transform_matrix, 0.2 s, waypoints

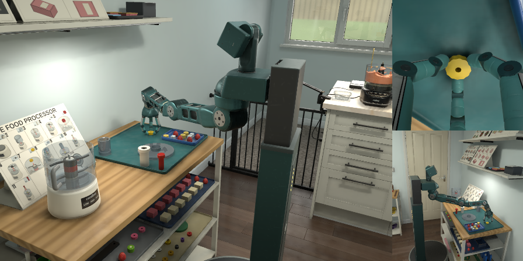R 633 -363 23, 0 0 -100, -45 89 0, 29, tips 0 -22 153, 21 12 153, -20 12 153. Base. Camera -258 1192 699, 35 -87 -35, -93 -38 2
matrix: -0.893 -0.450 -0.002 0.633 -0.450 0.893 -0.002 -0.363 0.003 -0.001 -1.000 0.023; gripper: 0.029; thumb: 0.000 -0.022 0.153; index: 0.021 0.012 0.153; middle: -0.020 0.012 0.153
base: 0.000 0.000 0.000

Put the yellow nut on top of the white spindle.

matrix: -0.893 -0.450 -0.002 0.633 -0.450 0.893 -0.002 -0.363 0.003 -0.001 -1.000 0.026; gripper: 0.012; thumb: 0.000 0.007 0.135; index: -0.015 -0.009 0.125; middle: 0.017 -0.009 0.124
